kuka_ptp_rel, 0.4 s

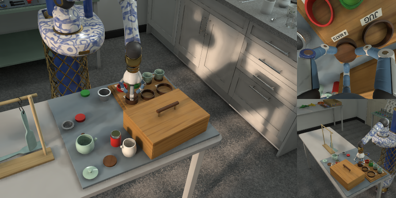R joints -47 63 -39 90 51 46 -48, 537 184 72, 0 0 -100, 82 57 0, 48, tips 0 -34 136, 27 16 134, -27 16 134. Torso joints 591. Base. Camera 1551 -265 979, -68 36 -64, 43 90 6

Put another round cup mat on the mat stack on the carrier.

PTP_REL {A1 -0.13, A2 2.21, A3 -0.36, A4 -2.59, A5 -1.18, A6 1.69, A7 2.24}
GRIP(33.2)
